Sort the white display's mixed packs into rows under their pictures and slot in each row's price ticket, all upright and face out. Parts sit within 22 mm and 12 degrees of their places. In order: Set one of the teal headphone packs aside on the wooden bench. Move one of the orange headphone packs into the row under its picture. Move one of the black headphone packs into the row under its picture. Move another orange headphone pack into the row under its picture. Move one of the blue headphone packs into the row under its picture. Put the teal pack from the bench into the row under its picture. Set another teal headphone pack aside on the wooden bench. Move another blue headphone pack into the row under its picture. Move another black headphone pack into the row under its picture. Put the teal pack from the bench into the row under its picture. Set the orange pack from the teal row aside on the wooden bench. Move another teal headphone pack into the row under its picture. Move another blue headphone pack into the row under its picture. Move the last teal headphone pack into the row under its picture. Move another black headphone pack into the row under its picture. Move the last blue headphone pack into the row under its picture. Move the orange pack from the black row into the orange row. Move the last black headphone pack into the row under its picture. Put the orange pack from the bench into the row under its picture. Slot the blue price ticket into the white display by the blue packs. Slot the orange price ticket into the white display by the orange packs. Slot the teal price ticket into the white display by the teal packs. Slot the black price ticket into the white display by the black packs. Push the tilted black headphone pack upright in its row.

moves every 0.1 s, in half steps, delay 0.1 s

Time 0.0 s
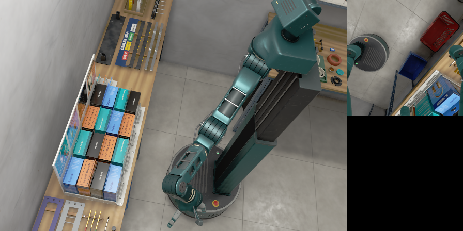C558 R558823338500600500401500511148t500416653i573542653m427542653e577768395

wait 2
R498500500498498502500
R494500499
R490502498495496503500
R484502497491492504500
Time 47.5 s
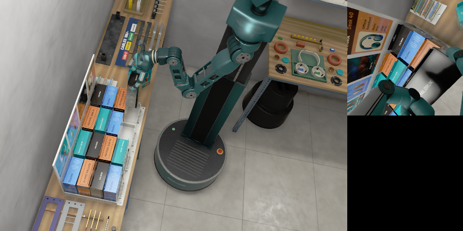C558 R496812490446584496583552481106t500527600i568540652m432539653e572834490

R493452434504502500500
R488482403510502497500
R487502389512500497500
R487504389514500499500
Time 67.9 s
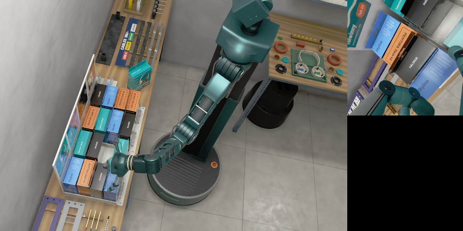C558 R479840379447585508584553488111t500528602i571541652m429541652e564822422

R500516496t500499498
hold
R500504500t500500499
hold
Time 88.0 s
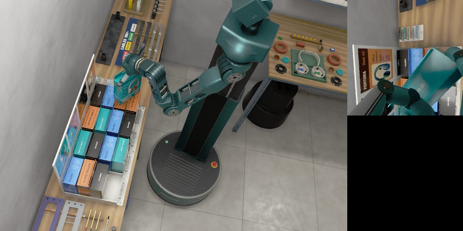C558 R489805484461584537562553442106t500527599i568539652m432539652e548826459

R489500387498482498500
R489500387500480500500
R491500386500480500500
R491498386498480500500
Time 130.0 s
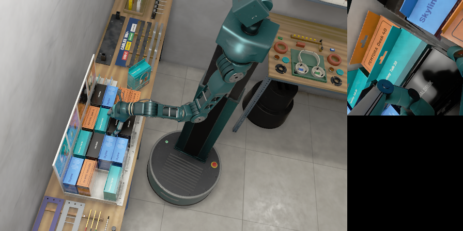C558 R477857451448585508584553487110t500527600i570540652m429541653e581841461

Rt500499499
R500500500t500499499
Rm501500500
R500498500t500499499
R500482500t500500499i501500500
R500460500m501500501
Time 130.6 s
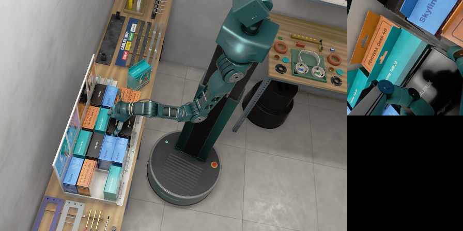C558 R477857451448585508584553487110t500526599i570540653m429541652e581841461

R502432504
R505418514500502500500
R512434547500510500500t500500501
R521464583500518500500t500501502i501500500
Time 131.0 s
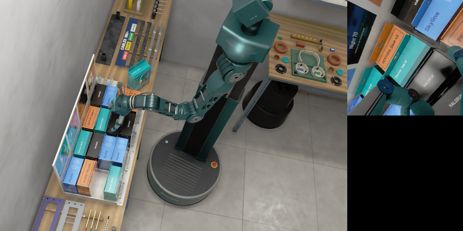C558 R477843453447585509583553486110t500527599i570541652m429541653e576840460

R528486602500522500500
R533496606500522500500t500501502m499500500
R531498608500524500500
R531500606500524500500t500499499
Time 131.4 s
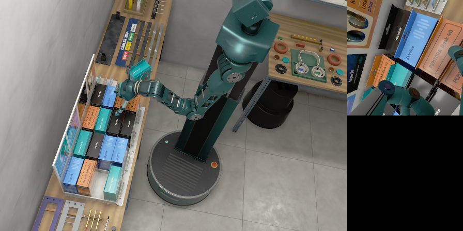C558 R483840472449585515581553475111t500528601i571541652m429541653e578841464

R531500606502524500500t500499499
R531502606502522500500
R531500606502522500500t500499498
R531500606500524500500
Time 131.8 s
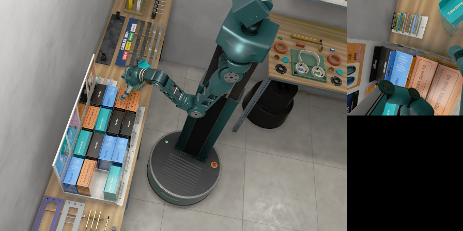C558 R490840497453585524575553460111t500527601i571541652m428541653e581842469

R531500606500524500500t500500499
R531500606502524500500
R533498606502524500500
R533500604500522500500t500500501
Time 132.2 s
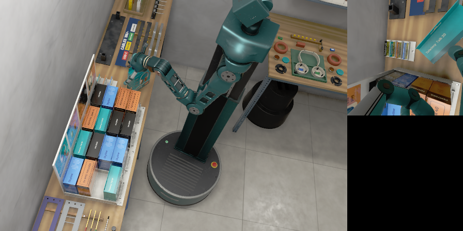C558 R497840520457585532567553448111t500527599i571541652m428541653e581842473

R530502600496520502500t500501501
R528508590496518504500t500501502
R521522558498512502500t500501502
R510532525t500500501
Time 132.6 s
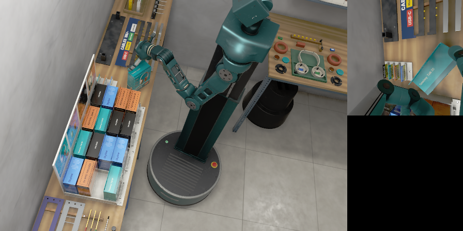C558 R503841540461585535558553438112t500528601i571541652m428541653e580841479

R502524506t500499499
Rt500499499
Rt500499499
Rt500499498
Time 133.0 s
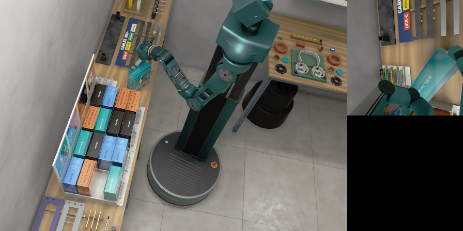C558 R504845542461585536558553438111t500527601i571541652m428541653e582841479

R500502500
R500514498502498498500t500500499
R500532494504498496500
R500546494504498496500
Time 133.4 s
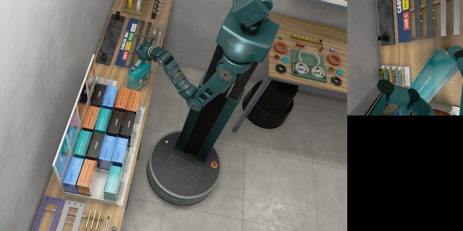C558 R504847542462585536559553438111t500526599i571541652m428541653e582841478

R500554496504498498500t500501501
R500548498502498500500
R500536500t500501502
R500518500t500501502
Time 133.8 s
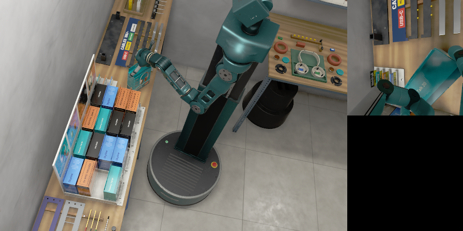C558 R504856541463585538560553440112t500527600i571541652m428541653e586842475

R500506500t500500501
Rt500499499m500500499
Rt500499499m498501498
Rt500499499i498499500m499501498
Rt500499499m501499500
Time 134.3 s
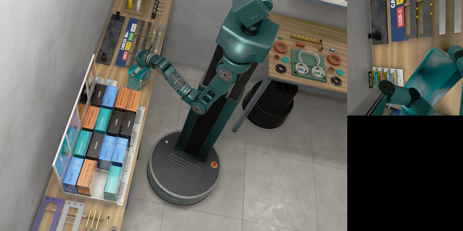C558 R504859541462585538560553440112t500527601i571541652m428541653e587842475

Rm503498501
Rt500500499i498499500m504498501
hold
Rm503498501
Rt500501501i497498500m504498501
Rm505497501
Rt500501502i495497501
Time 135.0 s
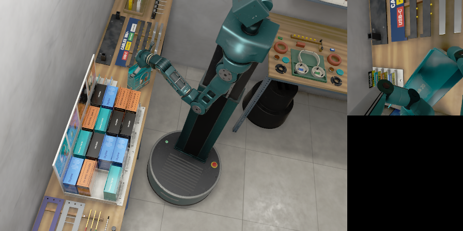C558 R504859541462585537560553440109t500527599i570540652m430540652e587842475

Rt500501502i493496502m506497501
Rt500500501i491495503m507496502
hold
hold
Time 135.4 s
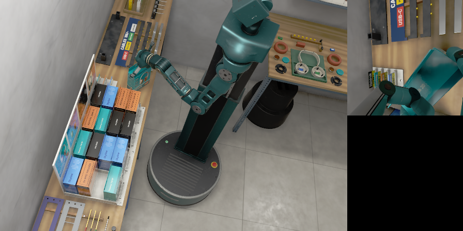C558 R504859541462585538560553440108t500528602i569540652m431540652e587842475

R500480500t500499499i498499501m503498501
R500458500500502500500i497498501m505497501
R502428500500506500500t500499499i495497501m507496502
R502406502500512500500t500500499m509495503
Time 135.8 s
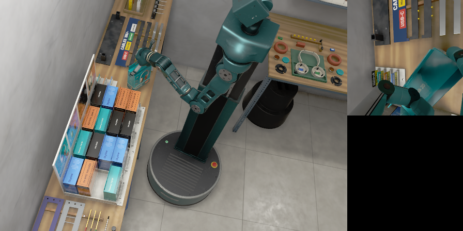C558 R504853541463585538559553440107t500527600i569540652m431540652e586842475

R502392502498514500500i493496502m509495503
R502386502498516498500i491495503m509495503
R504390504500524498500
R506396503500530500500
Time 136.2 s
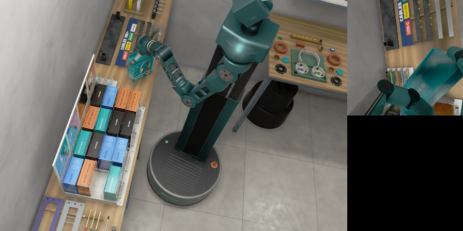C558 R504831542467585542552553433107t500527599i569540652m433539653e575839481

R506402503500534500500
R506406501500532498500
R506422501500526498500
R504444502500520500500
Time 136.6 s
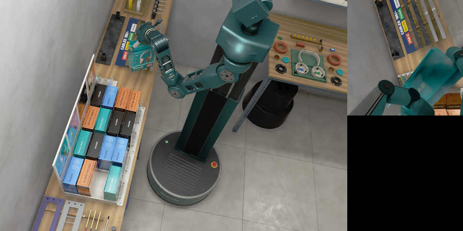C558 R506810543477585548536553423106t500527600i569540652m432539653e557830487

R502470502
hold
R502498500
hold
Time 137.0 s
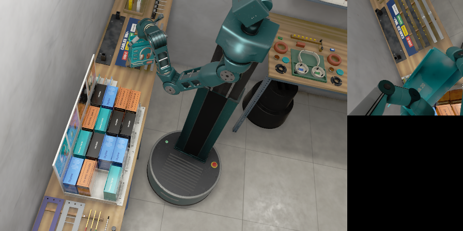C558 R506805543480585550531553421106t500527599i569540652m432539653e550825488

R500500496
R495500482500498500500
R491498465500494500500
R485498437498488498500
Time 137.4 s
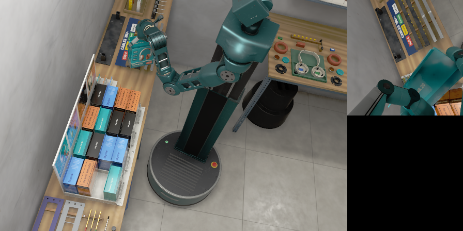C558 R506805541480585550531553422106t500527599i569540652m432539653e550825487

R479500415498484498500
R474500400500482500500
R473500394500480500500
R473498394498480500500
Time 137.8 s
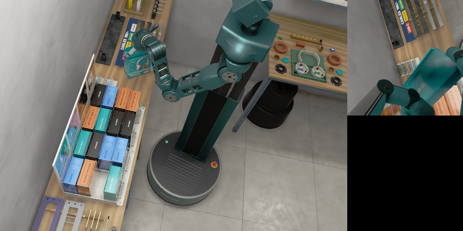C558 R501805523474585547541553426106t500527600i569540652m432539653e549826479

R473498396498480500500
R473498396498480500500
R475500396500480500500
R473500396500480500500
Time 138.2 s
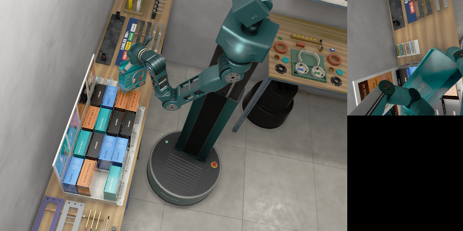C558 R495805500468585542551553432106t500527599i569540652m432539653e548827466

R473498394498480498500
R473498394498480500500
R473498396500480500500
R475500396500480500500
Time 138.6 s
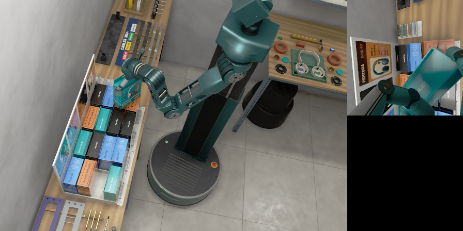C558 R489805478462585537560553440106t500527599i569540652m432539653e548826454

R475498396498480500500
R475498396498480500500
R475498396498480500500
R475500396500480500500
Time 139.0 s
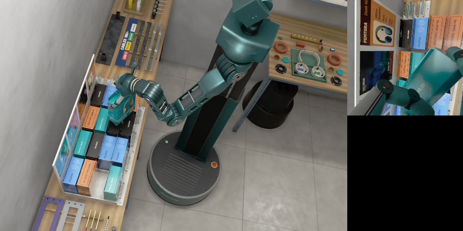C558 R483805455457585532568553450106t500527599i569540652m432539653e549823444

R475498396500480500500
R475498396498480500500
R475498394498480500500
R475500394498480500500
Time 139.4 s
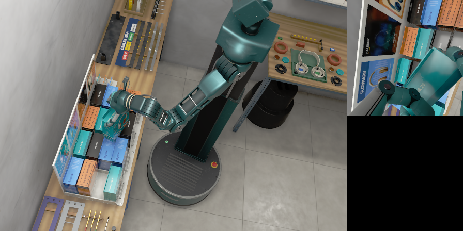C558 R478805433453585525575553460106t500527600i569540652m432539653e550820434

R475498396498480500500
R475498396498480500500
R477498396500480500500
R477498396500480500500
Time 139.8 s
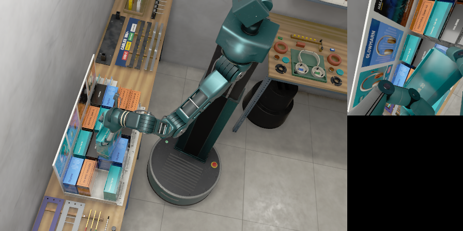C558 R472805411450585518580553471106t500527599i569540652m432539653e550814425

R477498396498480500500
R478498399498480500500
R478502409498482500500
R485512435498488500500
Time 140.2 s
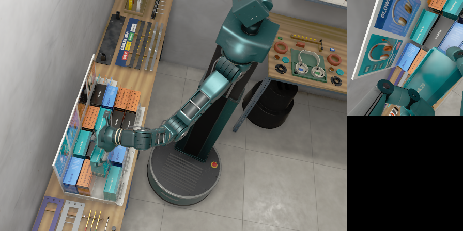C558 R467805389449585512583553482106t500527599i569540652m432539653e549806417

R493520464498492500500
R497516488
hold
R500498502
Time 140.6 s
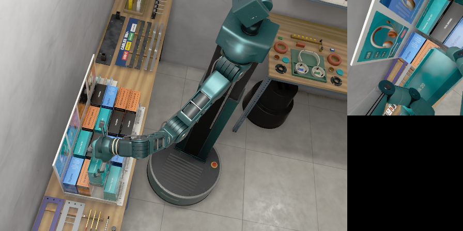C558 R466809381448585509584552486106t500527600i569540652m432539653e549804414

hold
R500502500
R498516500500498500500
R498536502
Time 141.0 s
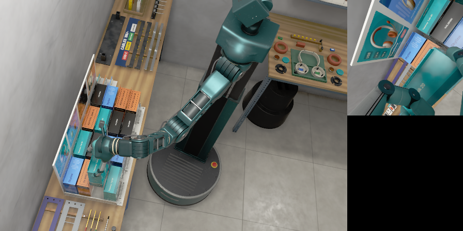C558 R466809381448585508584553486106t500527599i569540652m432539653e549804414

R498556504
R500570502
R502586500
R504600498
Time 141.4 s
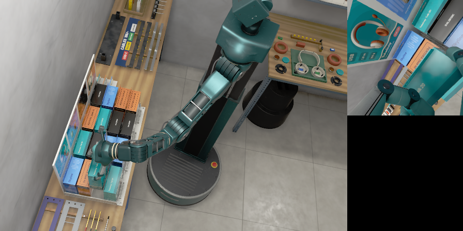C558 R465820382448585508584553486106t500527599i569540652m432539653e551809417

R504610500
R504610500
R504600500
R502582500
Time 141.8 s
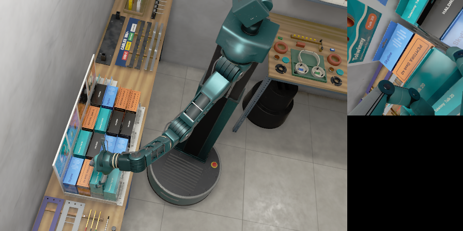C558 R466842382448585508584553486106t500527600i569540652m432539653e555816421

R500560500
R500538500500500500500
R500518500t500499499i498499500m502499500
hold
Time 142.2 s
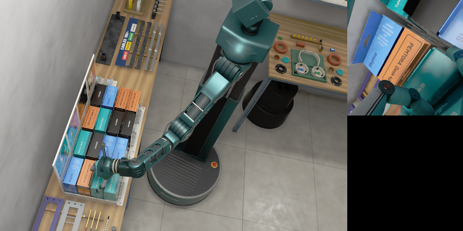C558 R466857381448585508584553486106t500527599i568539652m432539653e556817422

R502500502
Rt500500501
Rm506497501
Rt500501501i501501500m503498502
Rt500501501i500500501
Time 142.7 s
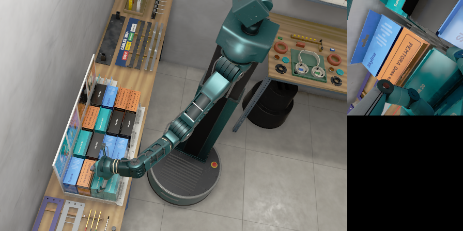C558 R466857381448585508584553486107t500526599i569540652m431540652e556817422

Ri499499502m503498503
Rt500501502
hold
Rt500499499i499499501m502499502
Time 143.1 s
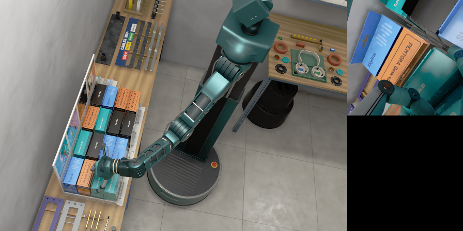C558 R466857381448585508584553486109t500527601i570540652m431540653e556817422

hold
hold
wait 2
R500486500
R498466500
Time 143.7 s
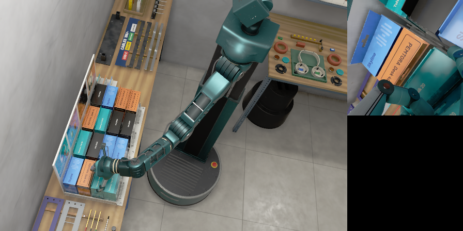C558 R466857382448585508584553486109t500527600i570541653m430540654e556817422

R498438500
R494422500i502501498m497502498
R476434504t500501501i501501499m497502498
R454454508
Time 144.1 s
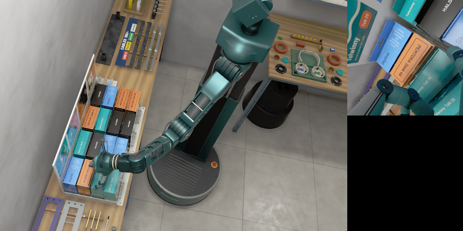C558 R465844382448585508584553486108t500527600i570540653m430540654e556816421

R443478509t500501502i501500500
R441496509
R450516506t500499499
R460528505500502502500t500499499
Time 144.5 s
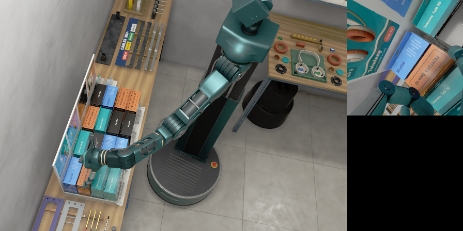C558 R453840384448585508584552486111t500528602i571541652m429541653e548809420

R478542504
R492548501t500499498
R500550500t500500498
R502544500t500500499
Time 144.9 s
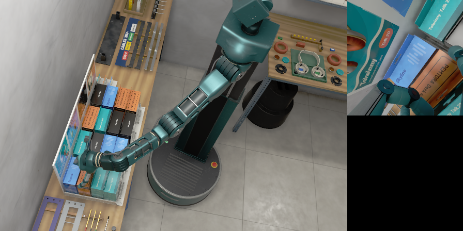C558 R449848384448585509584553486111t500527600i571541652m429541653e544803419

R502540500
R500532498
R500518500t500501501i500500501
R500506500i499499502
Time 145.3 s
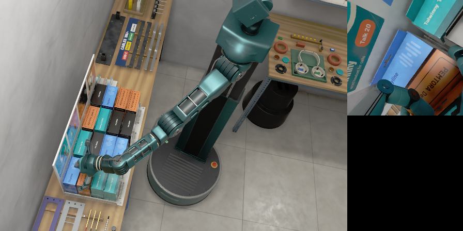C558 R449857384448585509583553486111t500527599i571541652m429541653e543800418

Rt500501502i498499502
Rt500501502
Rt500500501i499499500
Rt500499499i501500499
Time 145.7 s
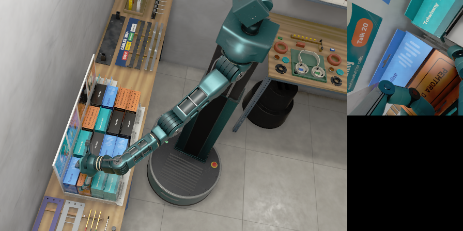C558 R449857384448585509583553486112t500528602i571541654m428541653e543800418

Rt500499500i503502498m499500499
Rt500499499i503502497m499501498
Rt500499498i502501498m500500499
Ri502501498m503498500
Rt500500499i500500499m504497501
Ri498499500m505497501
